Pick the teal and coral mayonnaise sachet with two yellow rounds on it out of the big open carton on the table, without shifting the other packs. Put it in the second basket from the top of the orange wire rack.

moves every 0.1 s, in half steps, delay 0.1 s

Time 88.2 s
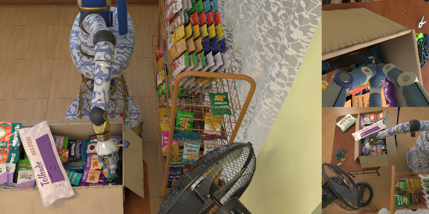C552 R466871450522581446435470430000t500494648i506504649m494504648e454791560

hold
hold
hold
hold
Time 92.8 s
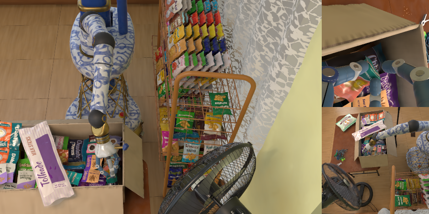C552 R464875450522581446435470430027t500479646i518511646m481511646e453793559

Rt500497500i503501500m498502500
Rt500497500i503501500m497502500
R500498500t500497500i502501500
hold
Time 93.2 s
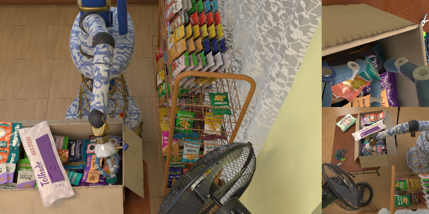C552 R464875450522581446435470430033t500476646i521512646m479512646e453793559

Rt500497500i502502500m497501500
Rt500497500i503502500m497501500
R500498500
hold
Rt500497500i503501500m498502500
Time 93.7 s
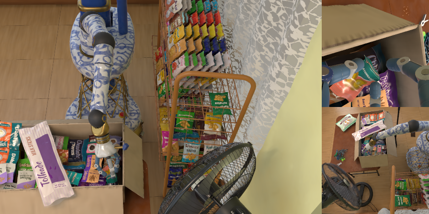C552 R464875449522581446435470430040t500472647i524514647m476514646e453793559

Ri503501500m497502500
R498498502i502501500
hold
R500498500t500497500i502502500m498501500
